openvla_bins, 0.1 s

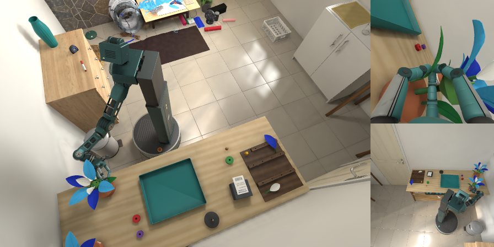R -511 368 1284, 57 80 -18, -62 28 -73, 1, tips 0 -10 152, 7 4 152, -7 4 152. Base. Camera 1478, -1 -40 -92

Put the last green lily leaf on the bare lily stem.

128 128 129 128 128 128 0 128 128 128 128 128 128 128 128 128 128 128 128
